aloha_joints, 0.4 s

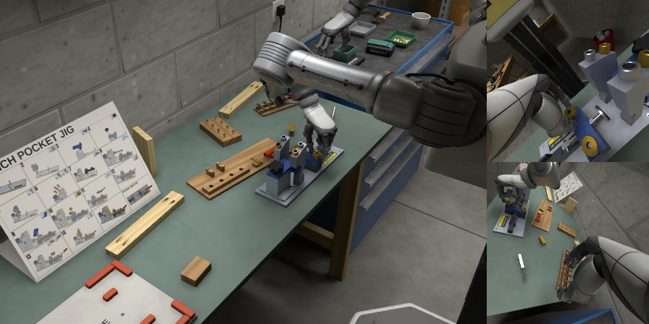R joints 59 88 -65 98 120 -49 -44, 609 -457 1057, 0 0 -100, 57 82 0, 51, tips 13 17 134, 25 85 136, 7 85 135, -11 44 71. L joints 93 11 -118 68 -39 76 39, 462 -65 922, 1 0 -100, 97 -23 1, 15, tips 15 -29 134, 18 -73 135, 7 -48 68, -11 -47 61. Torso joints 813. Base. Camera -51 1103 1806, 45 -67 -59, -83 -55 0
[1.631, 0.194, -2.051, 1.192, -0.679, 1.319, 0.682, 0.15, 0.015, -0.029, 0.134, 0.018, -0.073, 0.135, 0.007, -0.048, 0.068, -0.011, -0.047, 0.061, 1.027, 1.540, -1.142, 1.709, 2.096, -0.860, -0.760, 0.50, 0.013, 0.017, 0.134, 0.025, 0.085, 0.136, 0.007, 0.085, 0.135, -0.011, 0.044, 0.071, 0.813, 0.000, 0.000, 0.000]

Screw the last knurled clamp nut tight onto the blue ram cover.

[1.567, 0.449, -2.046, 1.488, -0.507, 0.750, 1.294, 0.16, 0.015, -0.027, 0.134, 0.016, -0.074, 0.135, 0.006, -0.047, 0.078, -0.011, -0.044, 0.070, 1.023, 1.538, -1.143, 1.707, 2.097, -0.857, -0.764, 0.49, 0.013, 0.016, 0.134, 0.025, 0.085, 0.136, 0.007, 0.085, 0.135, -0.011, 0.044, 0.071, 0.814, 0.000, 0.000, 0.000]
